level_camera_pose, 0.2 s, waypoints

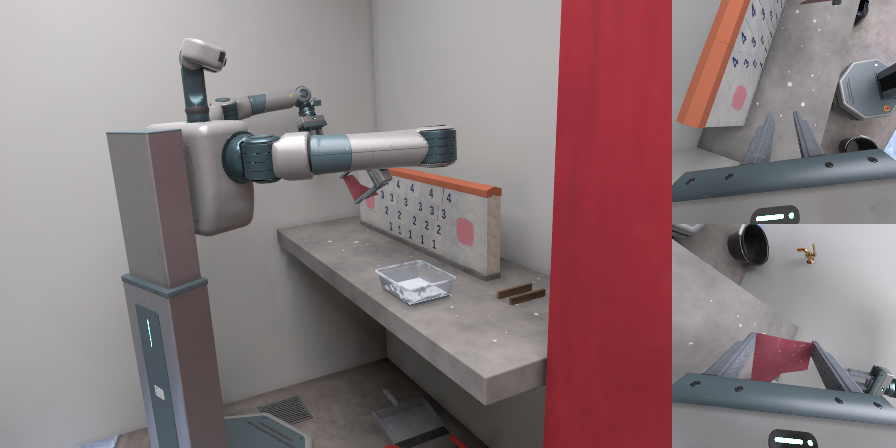R 32 333 1784, -58 57 58, -42 -82 39, 95. L -67 253 2133, 30 91 -27, -66 0 -75, 34. Base. Camera 592, -2 25 97, 100 6 0
R508583696442557558458418539095 L483563783530591473434500425034 B500500500

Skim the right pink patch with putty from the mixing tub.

R504583699433554552454416528085 L483563783530591473433500426034
